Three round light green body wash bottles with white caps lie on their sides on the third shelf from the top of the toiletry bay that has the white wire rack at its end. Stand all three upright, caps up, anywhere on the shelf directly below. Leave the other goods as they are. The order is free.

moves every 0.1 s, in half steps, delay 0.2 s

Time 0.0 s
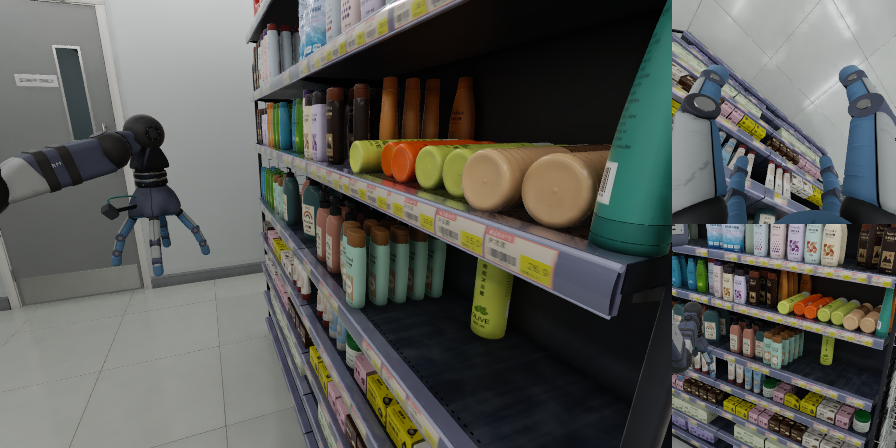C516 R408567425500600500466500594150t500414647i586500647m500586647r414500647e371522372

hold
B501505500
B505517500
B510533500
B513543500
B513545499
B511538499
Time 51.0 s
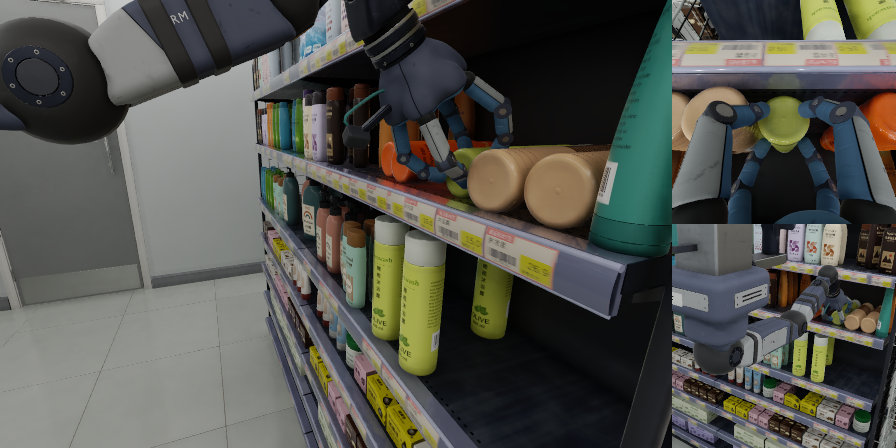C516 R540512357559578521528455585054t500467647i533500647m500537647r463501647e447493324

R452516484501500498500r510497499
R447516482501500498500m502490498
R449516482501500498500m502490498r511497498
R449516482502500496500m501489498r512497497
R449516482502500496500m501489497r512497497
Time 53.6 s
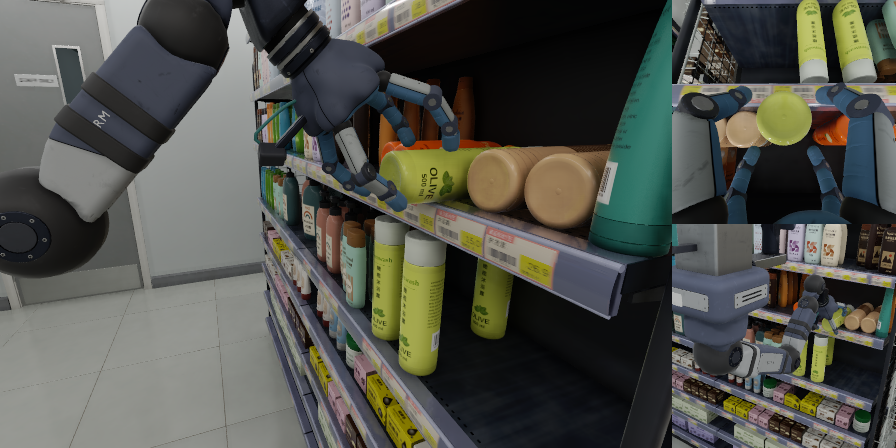C516 R520512350566571524524450583099t500442647i557500647m500557647r442500646e439519321

R545498517i498500500
R542498515t500505500i493500500m500492500r508500500
R526498510t500502500i498500500m500499500r502500500
Rt500503500i496500500m500496500r504500500
Rt500500499i502500500m500502500r498500500
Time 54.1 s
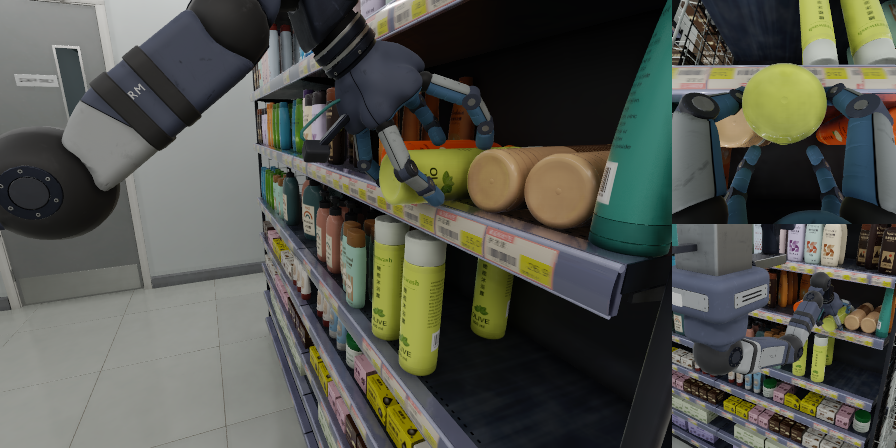C516 R531511354566571524524450583095t500444647i555500647m500555647r445500646e443511322

Rt500501500i498500500m500498500r502500500
Rt500504500i496500500m500496500r504500500
Rt500505500i495500500
Rt500501500i499500500m500499500r501500500
Rt500503499i495500499m500495499r505500499
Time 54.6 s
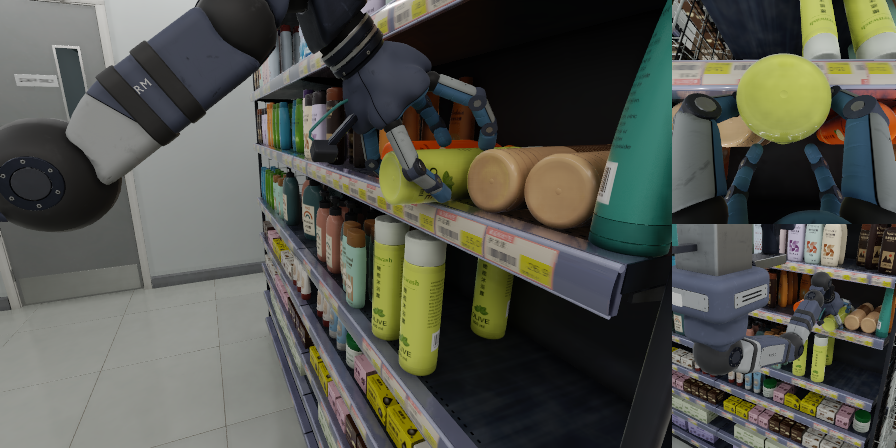C516 R532511354566571524523450583087t500448647i551500647m500551647r449500646e443510322

Rt500505499i492500499m500493499r507500499
Rt500506499i491500499m500492499r508500499
R496496498t500506500m500494500r506500500
R491492496i493498499r503500500
R481492493t500503500i495497499m501500500r500500501
R476496491i496497500m500502501r498500501
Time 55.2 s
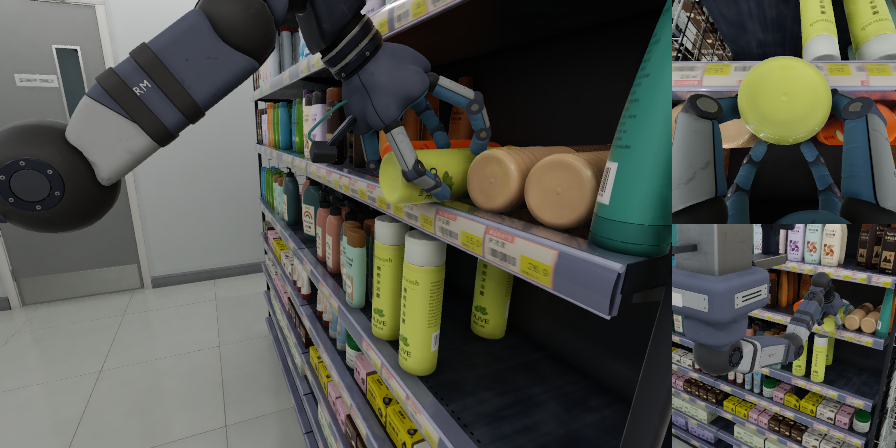C516 R532511354566571524523450583075t500451646i548502647m500542646r458500646e443511322

R474498490t500502500i497497500m500503501r497500501
R474498490m500503500r497500500
R474498490t500502500m500503500
R476500491i496499500r498500500
R483496494i497500499
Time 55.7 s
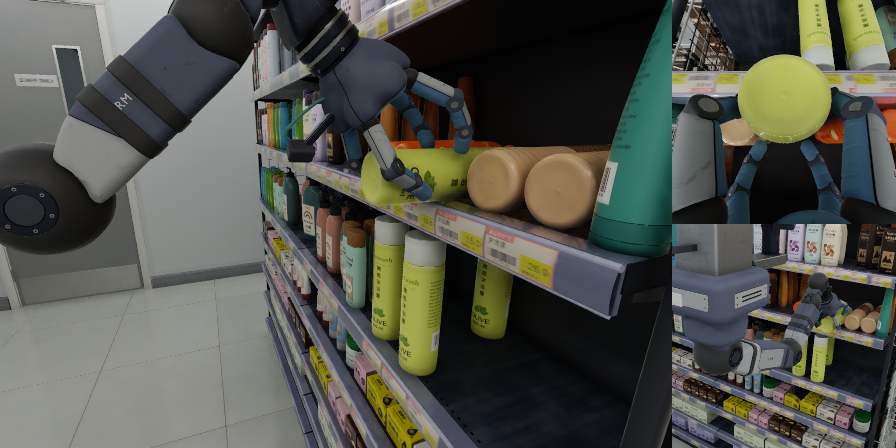C516 R525511351567570524523450583078t500450647i550500647m500544646r456500647e441516321

Rt500502499m500501500
Rr499500500
Rm500501500
R500500500t500504500i493499500m500498500r502500500
R495510497498500504500t500506499i491499499m500495499r505500499
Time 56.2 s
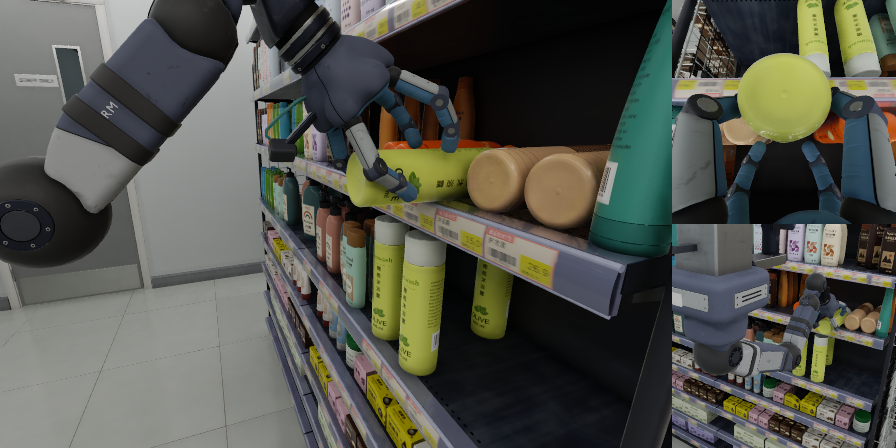C516 R522510350567571524523450583080t500449647i550500647m500546646r454500647e440518321

R491522496497500505500t500507499i490499498m500494499r506500499
R489528495497500507500t500505500i493498499m500497500r503500500
R491528496498500510500t500503500i495497499m500501500r499500500
R494528499497500512500t500501500i497495500m500503501r498501501
R494534499496500514500i498495500r499502500
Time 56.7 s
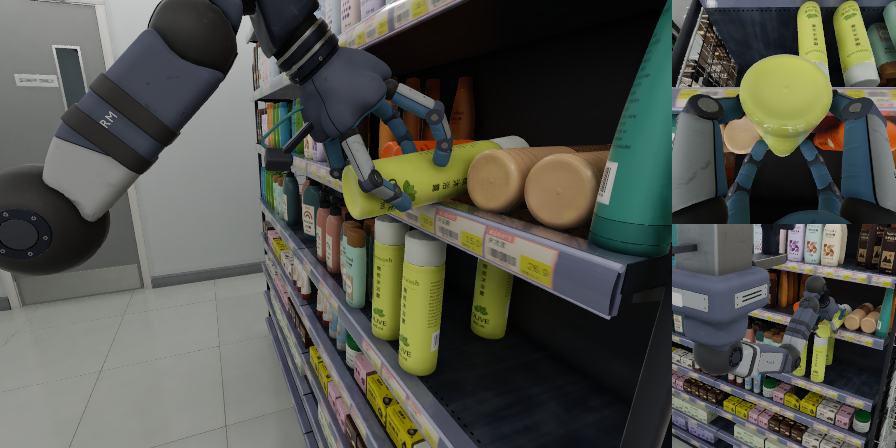C516 R521514350565573523525452584073t500452646i547503646m500541646r458500646e439519321

R496532500496500514500m498500500r500502500
R498530499495500511500t499500500i500496500
R498520499497500507500i500497500m497497500
Rm496496500
Rt500504500i495497500m494489499r511505499
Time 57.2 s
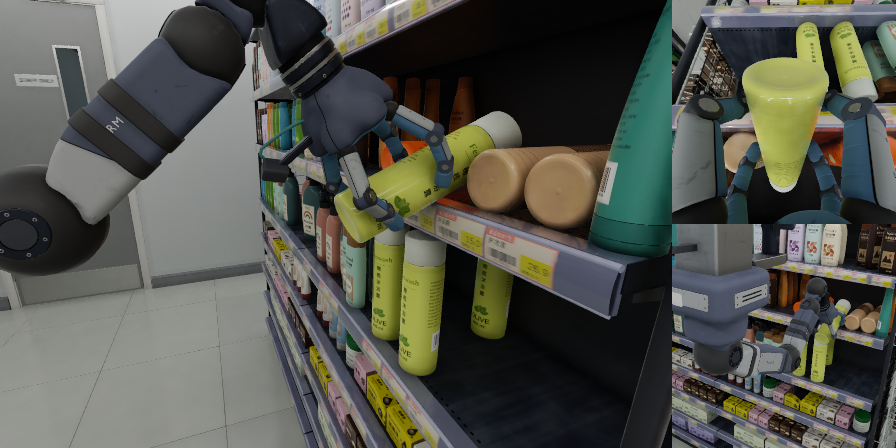C516 R519521349558579521529456585083t500451647i548502647m503550646r450498646e439520321

R502502501t500506499i492497499m493485498r515506498
Rt500508499i490498498m492483497r517507497
Ri489498498m491486498r515508498
Rm491486498
Ri491497499
hold
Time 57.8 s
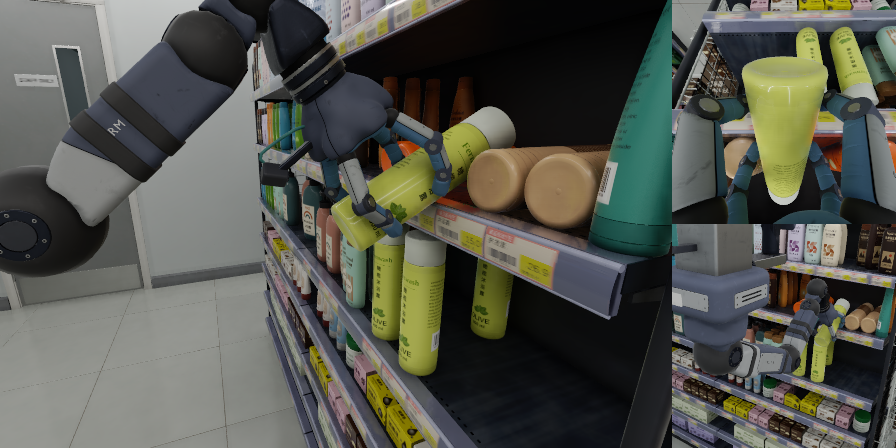C516 R519521349558579521529457585080t500452647i546502646m503548646r451498646e439519321

hold
R496496498503500495500t500510499i487497498m490480496r520510496
R491492496504500486500t500510498i486496497m489479495r521511495
R485498495508500477500m489480495r520511495
R485504495512500470500
R483514494511500468500
R483516494512500466500
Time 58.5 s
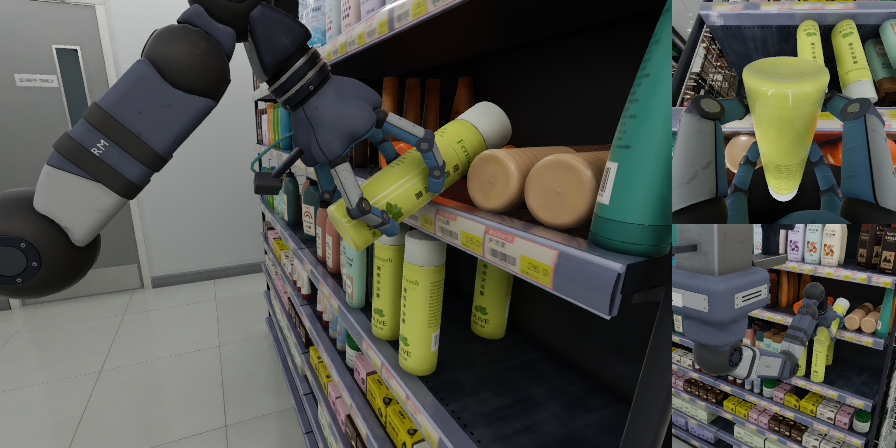C516 R518521349565573523525451584079t500453646i546502647m503548646r452498646e436526320

R483518494513500467500
R483522494513500468500
R486522493511500468500
R486524493512500466500
R486534493512500466500
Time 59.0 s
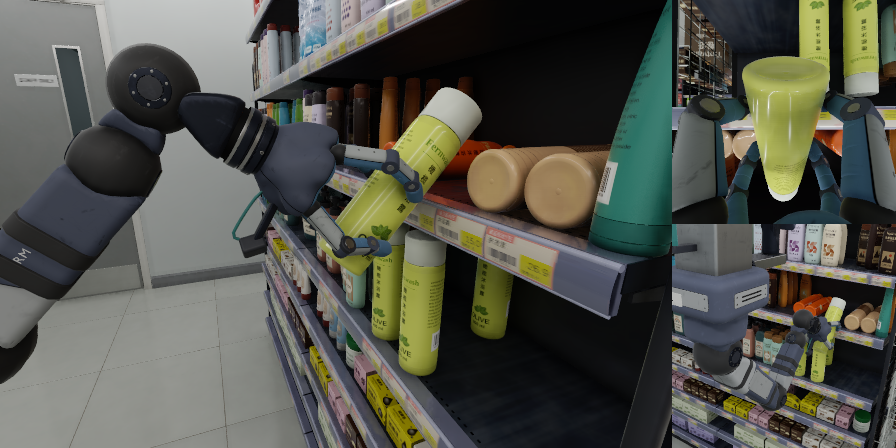C516 R513525347583548530508438578079t500453646i546502646m503548646r452498646e420546314

R485546495513500468500i487497498m489480496r519511496
R482556496513500468500
R483562494512500466500
R483564494512500466500
R484564492512500466500
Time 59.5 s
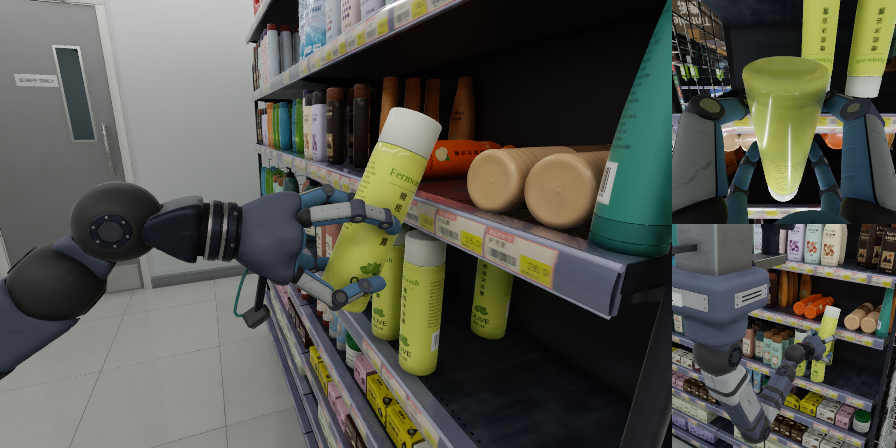C516 R510536346593518533488430571079t500454646i546502647m503548646r452497646e398561306

R482566492511500472500
R477570492508500477500
R475574493505500485500
R474580490502500490500
R472582489502500492500
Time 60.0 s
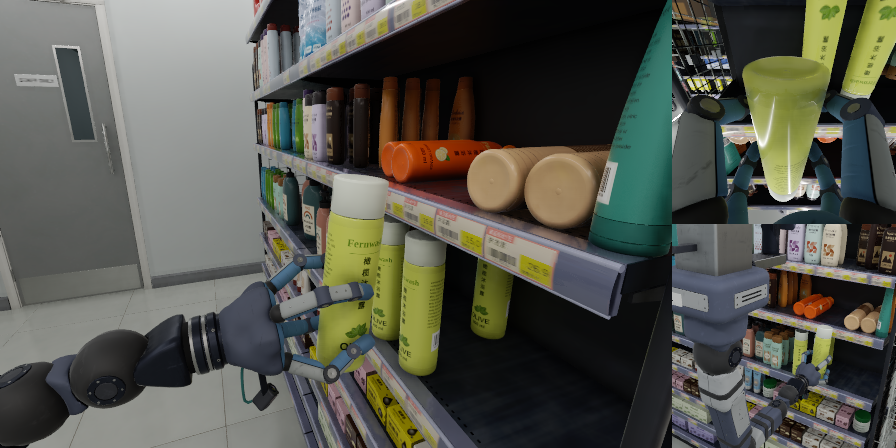C516 R503557344594488533468430564079t500454646i546502647m503548646r452497646e381566300

R474578490
R483546494501500498500t499508499i488497498r519510496
R496512498501500498500
hold
hold
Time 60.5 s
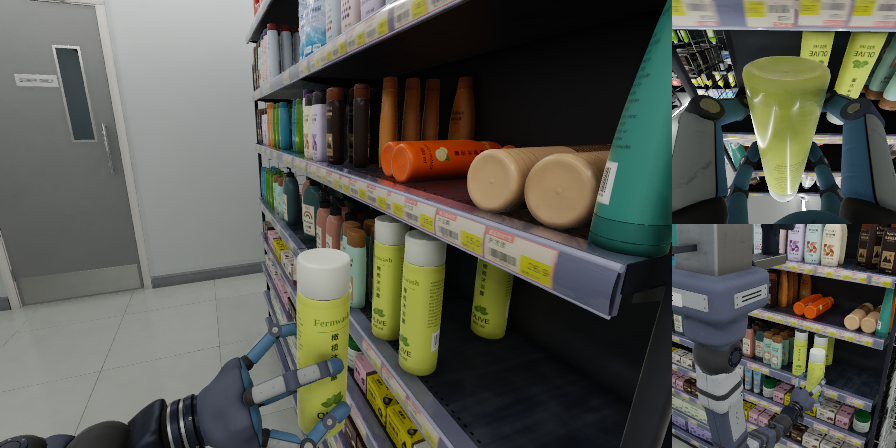C516 R497575341593484533465431563078t500454646i546502647m503548646r452497646e378567299

hold
hold
hold
R502496501
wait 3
B504499500
R502498501 B515494500
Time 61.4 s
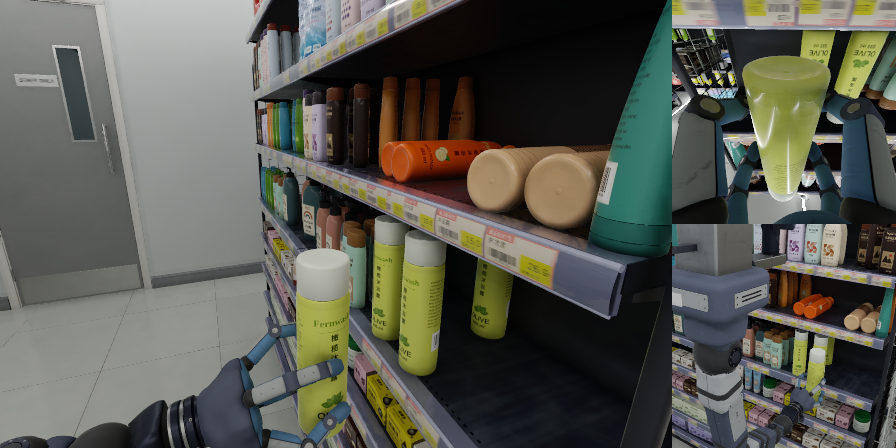C516 R497574341593483533465431563078t500453646i546502647m503548646r452497646e378566299

B530488500
B541483500
B544482500
B539484500
B528489500
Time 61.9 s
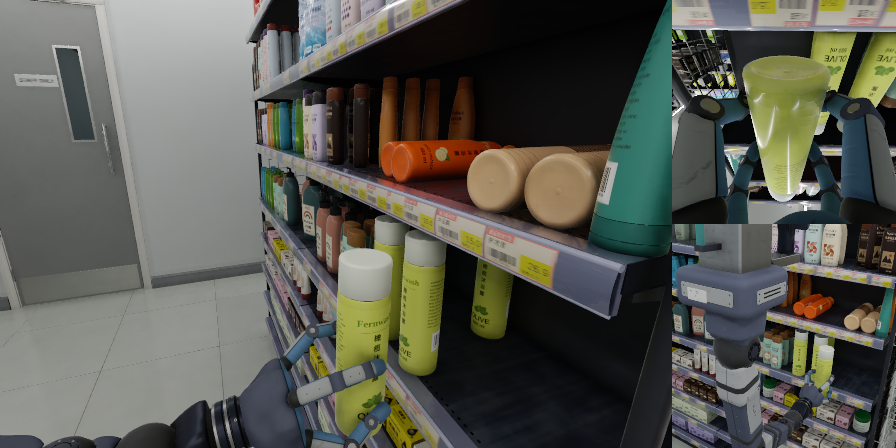C516 R512574341593483533465431563078t500454646i546502647m503548646r452497646e390566299

B512495500
hold
hold
hold
hold
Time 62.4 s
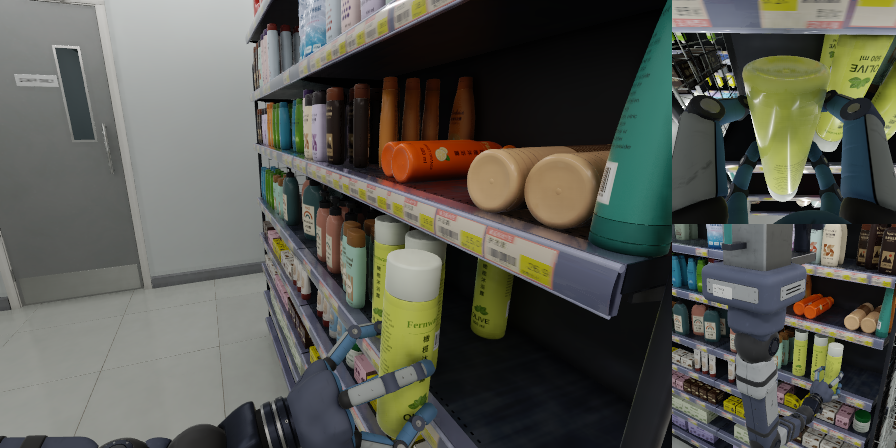C516 R522575340593484533465431563078t500453646i546502647m503548646r452497646e404566298

hold
hold
hold
R514500509500500496500
R528500515501500494500
R547498522
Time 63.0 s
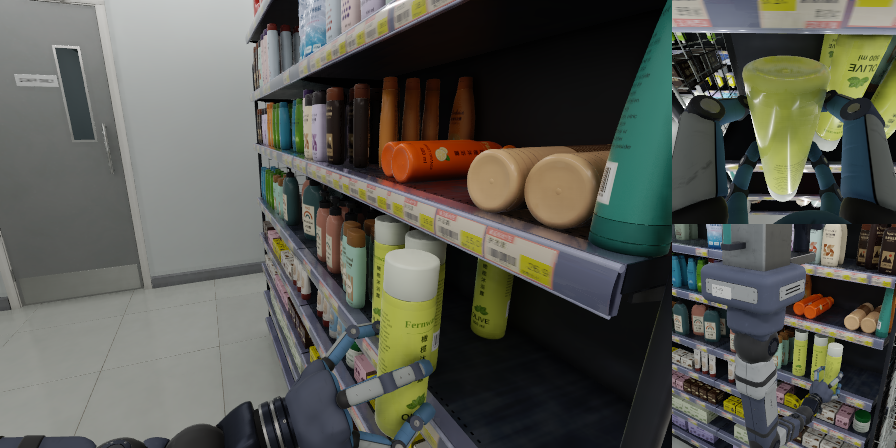C516 R522574340593483533465431563078t500454646i546502647m503548646r452497646e403566298

R558500523
R564500523500500500500
R562498523
R551500519
R540506514
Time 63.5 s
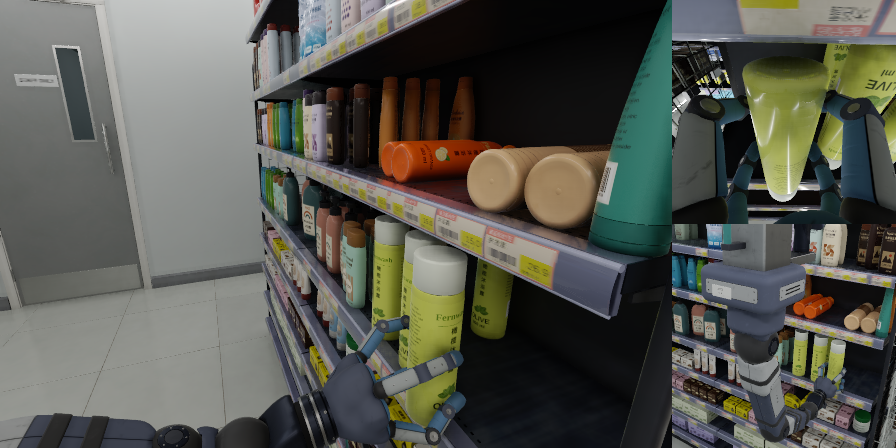C516 R534575346592480533463432563078t500454646i546502647m503548646r452497646e418563304

R524510509
R515512505
R505516503
R504514502
R502508501
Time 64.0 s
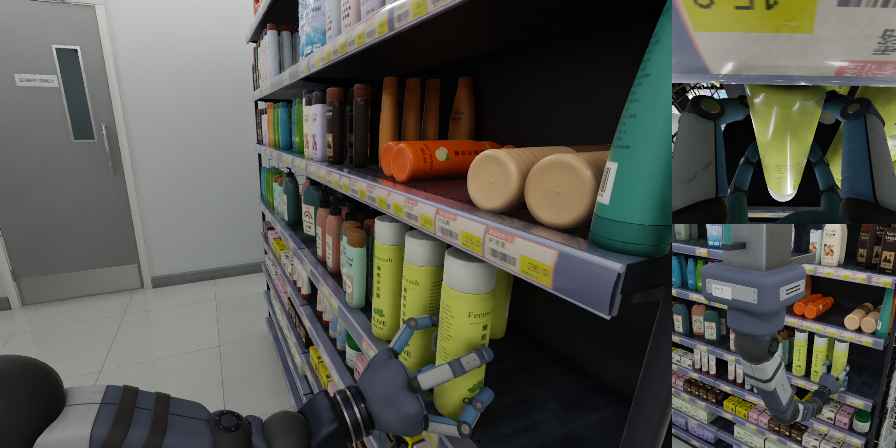C516 R544577349592480533463432563078t500454646i546502647m503548646r452497646e431557308

hold
R498504499
hold
R500498500
hold
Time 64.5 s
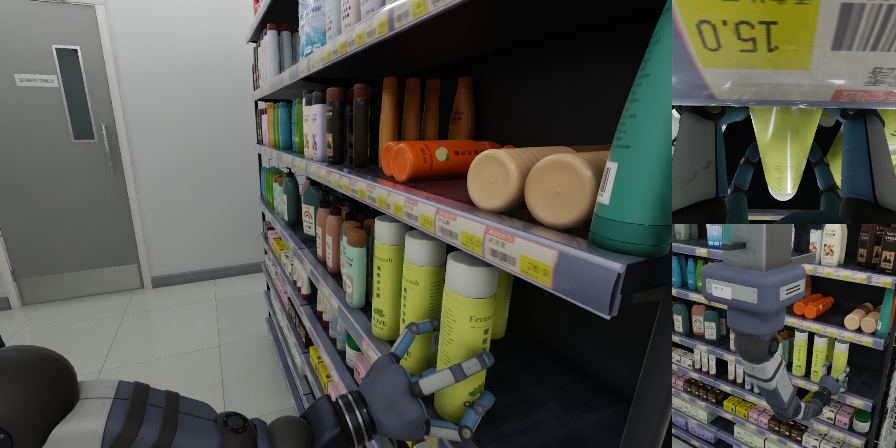C516 R544578349592480533463432563078t500454646i546503646m503548647r452497646e433555309

hold
hold
R500498500500500500500
hold
hold
hold
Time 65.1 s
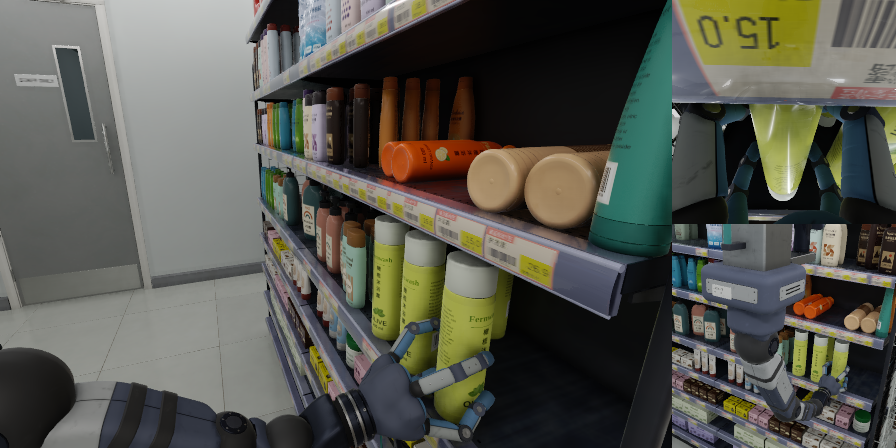C516 R544578349592481533463432563078t500454646i546503646m503548647r452497646e432556309

hold
Ri489496499m490480495
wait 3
R500500500t500504499i494498499m497489498r511503498
Rt500501500i499500500m499499500r501501500
Rt500499500i501500500m500501500r499500500
hold
Rt500499500i501499500m499500500r499501500
Rt500499500m499501500r499501500
Rt500496500i504499500m499504500r495501500
Rt500491500i510498500m497509500r491503500
Rt500488500i512498500m497512500r488503500
Rt500492500m498508500r492502500
Ri504499499m499502500r497501500
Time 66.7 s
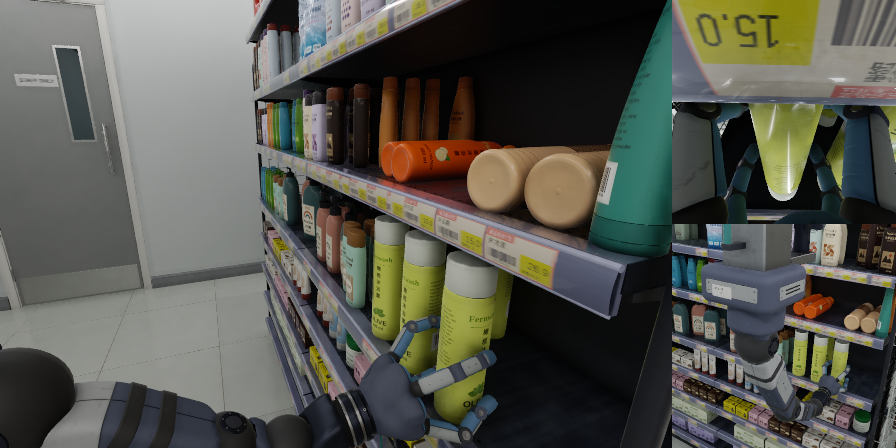C516 R544578349592481533463432563094t500446646i554502647m502556647r444498646e432556309

hold
R493500497
R476502491r501500500
R455502483
R438498477
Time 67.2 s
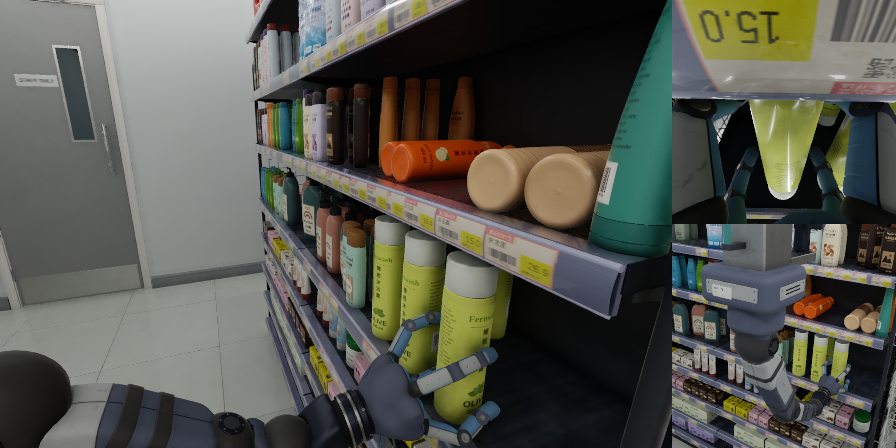C516 R543578349592481533463432563104t500440646i560500646m500560647r439500646e431556308

R426492474
R419490471501500498500
R422488472
R436490477
R453492482
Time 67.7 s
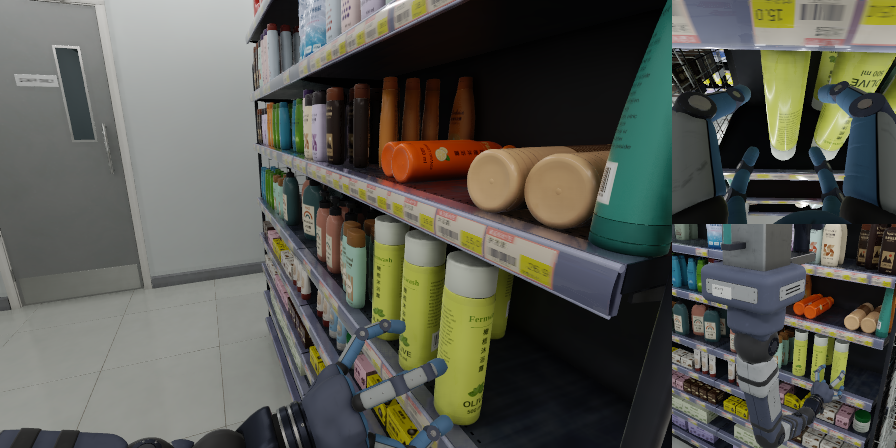C516 R524577342592481533463432563104t500440646i560500646m500560647r440500646e410565301

R470496488
R485498495
R495498497
hold
R500500500
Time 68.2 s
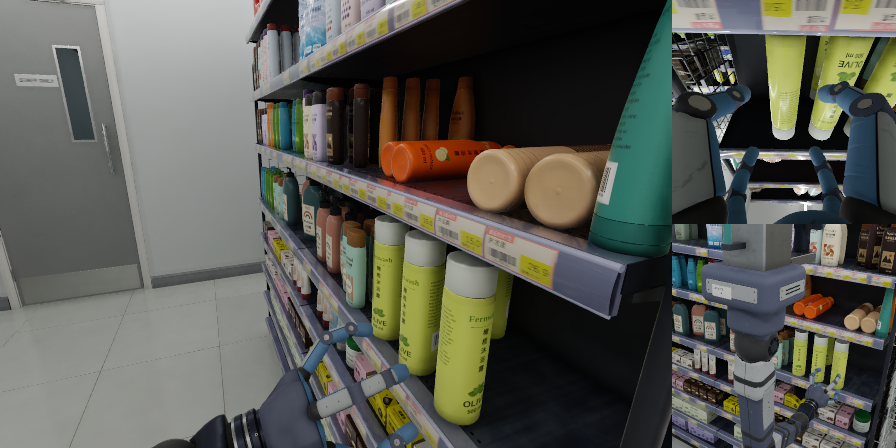C516 R515575339592480533463432563104t500440646i560500646m500560647r440500646e397567296

hold
hold
hold
hold
hold
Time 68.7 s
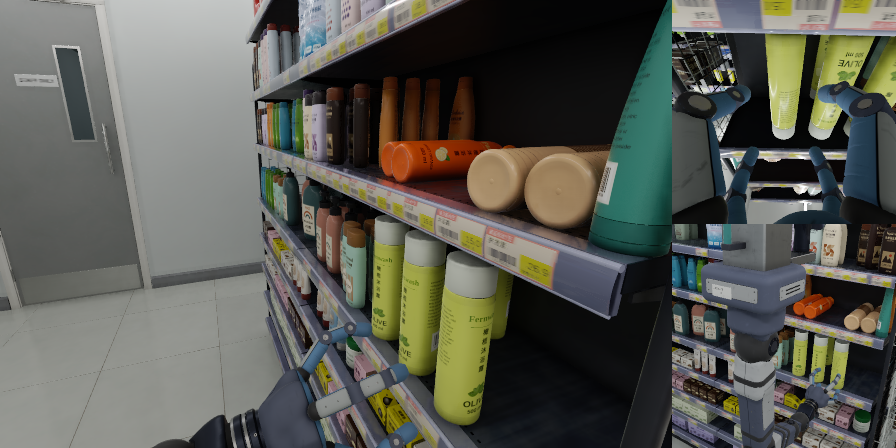C516 R515575339592480533463432563104t500440646i560500646m500560647r440500646e397567296

hold
hold
hold
hold
hold
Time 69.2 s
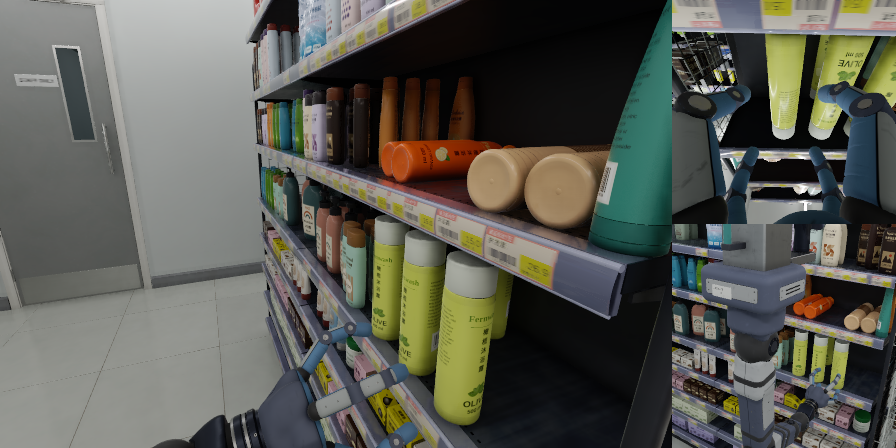C516 R515575339592480533463432563104t500440646i560500646m500560647r440500646e397567296

done
